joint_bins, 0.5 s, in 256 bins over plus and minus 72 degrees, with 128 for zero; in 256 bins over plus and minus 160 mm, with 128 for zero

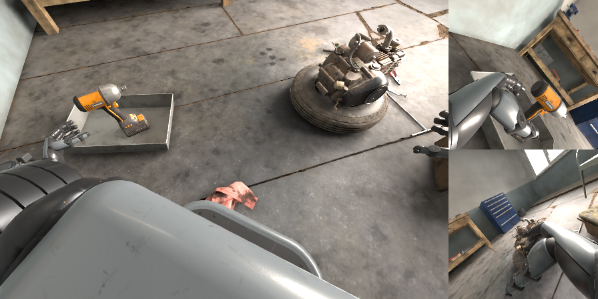R joints -23 78 -2 122 20 4 122, 540 -288 410, 38 86 -33, 92 -38 9, 96, tips 17 -13 122, 29 106 123, 6 107 125, -18 107 121. L joints -46 23 45 95 135 -24 2, 246 676 214, 98 -15 -11, -13 -98 16, 82, tips 17 3 124, 28 -96 125, 6 -96 125, -17 -96 121. Torso joints 18. Camera 111 29 756, 46 22 -86, 44 -90 0

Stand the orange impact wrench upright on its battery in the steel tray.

128 128 128 128 128 128 128 255 128 128 128 128 128 128 128 128 128 128 128 128 112 137 123 141 126 142 139 218 128 128 128 128 128 128 128 128 128 128 128 128 128
